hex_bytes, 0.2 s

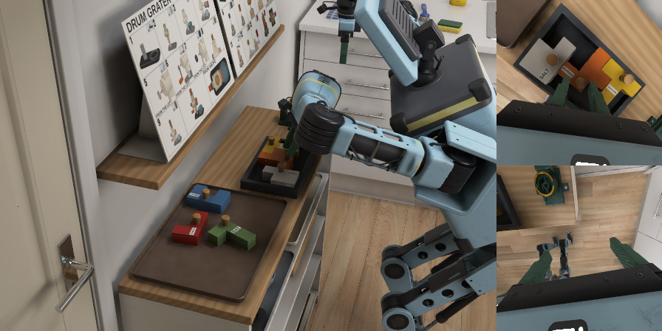R 317 773 1897, 0 100 0, 17 0 98, 110. L 130 931 1558, -36 93 -7, -18 1 98, 36. Base. Camera 1010, 1 54 84, 100 -1 0

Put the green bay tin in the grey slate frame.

80080080080080080000091C6947C67E87AC819AD5800800800
